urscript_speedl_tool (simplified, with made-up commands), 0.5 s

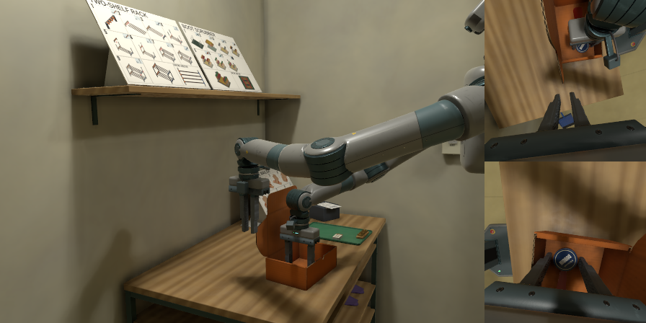R 187 568 1291, 0 100 -1, -80 1 60, 68. L 16 383 1225, 0 100 0, 80 0 -59, 24. Base. Camera 1412, 0 13 99, 100 2 0

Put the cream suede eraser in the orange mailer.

right: speedl(in_tool([-0.076, -0.016, -0.158, 0.00, 0.04, -0.02]), a=5)
right: rq_move(119)
left: speedl(in_tool([0.000, 0.000, 0.000, 0.00, 0.00, 0.00]), a=5)
left: rq_move(207)
set_base([0.000, 0.000, 0.000])
